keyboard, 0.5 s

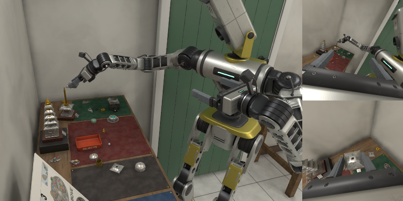R -368 547 1198, -78 63 0, 0 0 100, 51. L 197 309 699, -57 7 82, 81 -12 57, 110. Base. Camera 750, 3 46 89, 100 -6 0

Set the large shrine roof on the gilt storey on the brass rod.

R> a40 f5 i1 l1 x9
